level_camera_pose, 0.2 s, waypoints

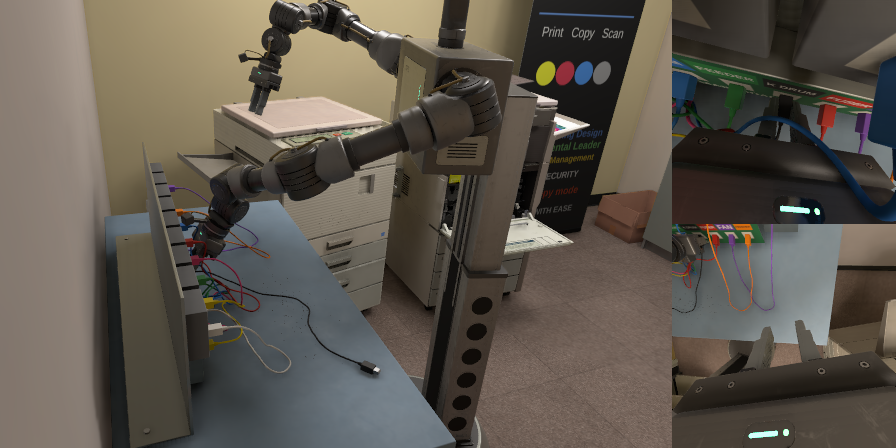R -222 402 1639, -27 94 -20, -59 0 80, 32. L -342 726 1208, -52 83 -20, -37 0 93, 17. Base. Camera 789, 3 43 90, 100 -6 0
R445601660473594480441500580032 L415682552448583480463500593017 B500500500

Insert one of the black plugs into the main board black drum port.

R445600660472594480441500581032 L415682552449584479462500593032
